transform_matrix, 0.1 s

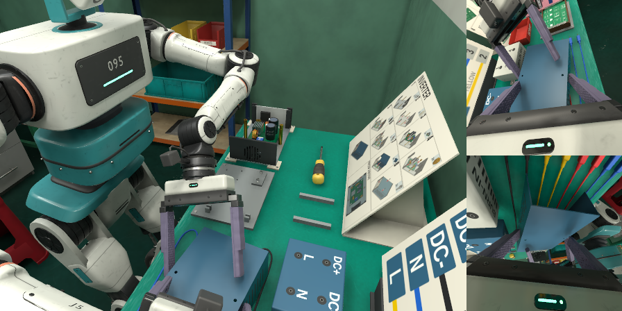R 485 -283 89, -31 65 -69, -95 -16 28, 128. L 454 -233 87, 31 -66 -69, -95 -16 -28, 128. Base. Camera 647 -531 579, -32 76 -57, 93 37 -3
right matrix: -0.068 -0.947 -0.313 0.485 -0.740 -0.162 0.652 -0.283 -0.669 0.276 -0.690 0.089; gripper: 0.128
left matrix: -0.075 -0.947 0.311 0.454 -0.736 -0.158 -0.659 -0.233 0.673 -0.279 -0.685 0.087; gripper: 0.128
base: 0.000 0.000 0.000

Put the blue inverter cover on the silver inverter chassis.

right matrix: -0.068 -0.936 -0.345 0.478 -0.739 -0.186 0.648 -0.281 -0.671 0.299 -0.679 0.114
left matrix: -0.070 -0.936 0.345 0.463 -0.737 -0.185 -0.651 -0.230 0.673 -0.300 -0.676 0.114
